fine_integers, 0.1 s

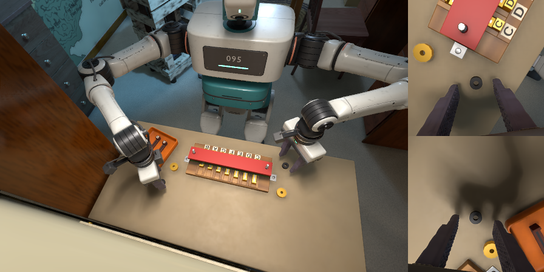R 516 -178 47, -1 0 -100, -82 -57 0, 54. L 358 237 45, 0 0 -100, -81 -58 0, 54. Base. Camera 704 79 715, -49 -19 -85, -25 97 -7
51641,-17847,4701,-27865,14493,137,5443,35773,23749,4511,-27955,14330,-58,5443,0,0,0

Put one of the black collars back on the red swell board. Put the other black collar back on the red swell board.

51789,-17880,3811,-28501,13154,38,5443,35756,23782,3887,-28550,13087,-88,5444,-5,2,1
